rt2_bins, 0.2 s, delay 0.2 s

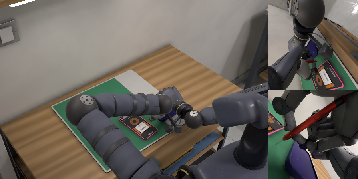R 624 -61 836, 77 -5 -64, 62 31 72, 0, tips 35 65 102, 21 42 64, 5 40 64, -10 38 59, -22 38 55. L 520 22 840, 42 33 -85, -42 90 15, 0, tips 19 -37 107, 19 -57 108, 6 -44 63, -10 -43 57, -22 -42 52. Base. Camera -283 470 1796, 69 -31 -66, -39 -92 2

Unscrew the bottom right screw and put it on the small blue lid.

0 128 128 128 128 128 128 255 128 128 128 128 128 128 128 128 128 128 128 128 128 128 128 128 128 127 128 130 128 255 127 128 128 128 128 128 128 128 128 128 128 128 128 128 128 128 128 128
